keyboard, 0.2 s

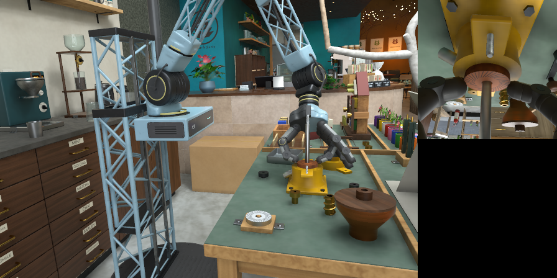R 273 274 873, -17 85 -50, 95 0 -31, 48, tips 0 -37 160, 30 114 166, 0 34 161, -30 113 166. Camera 349, -1 21 98, 100 6 0

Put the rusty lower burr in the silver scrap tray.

> r3 x15 thumb 0 1 0 index 0 -2 1 middle 0 -3 -1 ring 0 -2 0
